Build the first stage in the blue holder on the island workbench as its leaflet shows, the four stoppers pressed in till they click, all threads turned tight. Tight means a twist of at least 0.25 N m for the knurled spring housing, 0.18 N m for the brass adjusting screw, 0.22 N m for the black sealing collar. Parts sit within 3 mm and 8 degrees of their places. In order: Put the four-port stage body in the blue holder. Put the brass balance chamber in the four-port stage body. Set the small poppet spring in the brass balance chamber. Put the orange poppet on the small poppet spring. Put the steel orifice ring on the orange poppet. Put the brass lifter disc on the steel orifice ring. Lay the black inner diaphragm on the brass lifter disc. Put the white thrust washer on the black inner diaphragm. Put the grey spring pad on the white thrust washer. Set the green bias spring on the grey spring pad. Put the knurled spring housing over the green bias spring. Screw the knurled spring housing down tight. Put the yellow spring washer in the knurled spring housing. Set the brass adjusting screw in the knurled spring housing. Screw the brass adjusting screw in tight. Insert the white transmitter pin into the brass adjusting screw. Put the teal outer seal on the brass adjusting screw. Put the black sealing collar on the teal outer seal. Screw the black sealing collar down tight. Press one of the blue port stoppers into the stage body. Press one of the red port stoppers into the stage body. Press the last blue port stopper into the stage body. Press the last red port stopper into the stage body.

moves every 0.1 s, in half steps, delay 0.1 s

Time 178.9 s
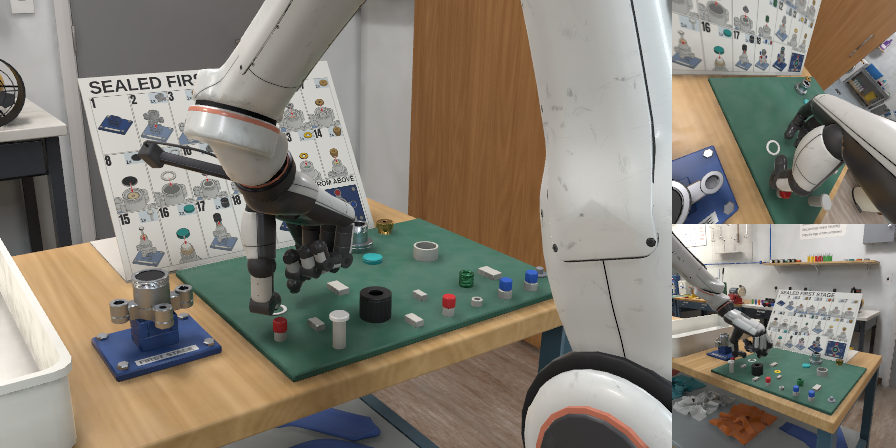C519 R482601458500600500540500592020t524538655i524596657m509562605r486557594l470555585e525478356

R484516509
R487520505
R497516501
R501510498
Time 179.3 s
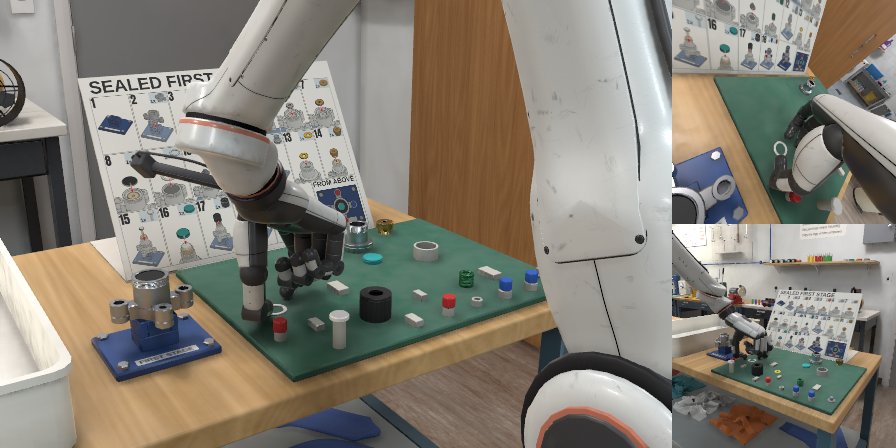C519 R480604459501600500540500592020t524538655i524596657m509562605r486557594l470555585e523479359

hold
hold
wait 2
R501500498t501505500i501495500
hold
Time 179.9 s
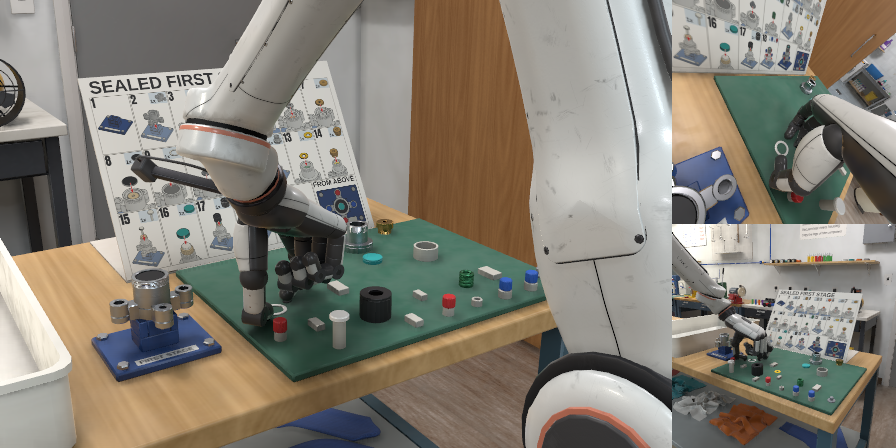C519 R480605459500600500540500592020t524538655i524596656m509562605r486557594l470555585e522480360

hold
Rt500502500i500496500
Ri500496500
Rt500501500i500496501
Rt500503500i501496501
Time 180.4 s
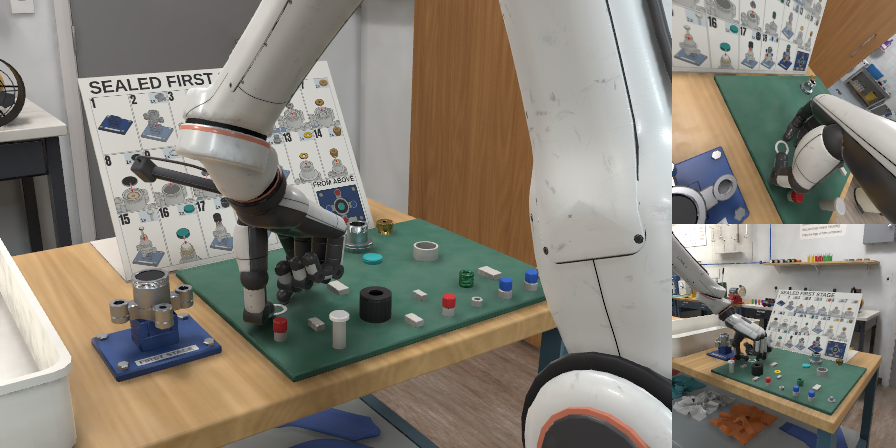C519 R480605459500600500540500592011t525543655i525590656m509562605r486557594l470555585e522480360

Rt500503500i501495500
Rt500500499i500499499
Rt500502498i500497498m500500498r500500498l500500498
R501500498t500503498i500496498m500499495r500500496l501500496
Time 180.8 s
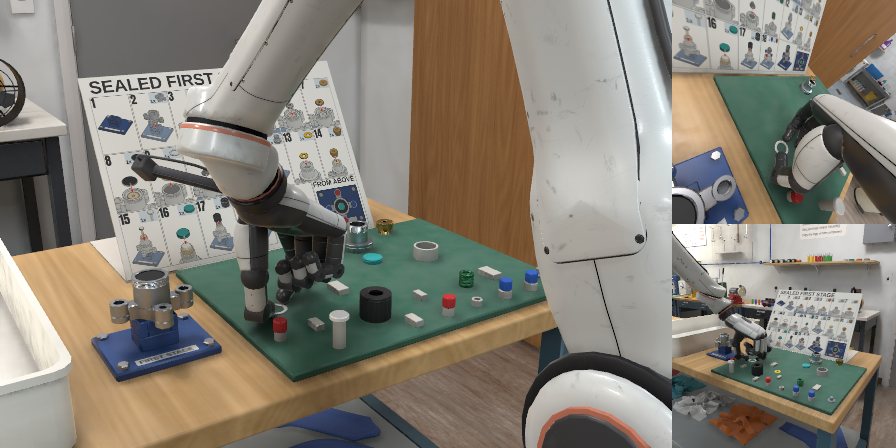C519 R480605459500600500540500592010t524543655i525588657m509562605r486557594l470555585e522480360

Rr500500496
Rt501504499m500500495r500500496l501501496
Rm500500495r500500496l501501496
R501500498r500500496
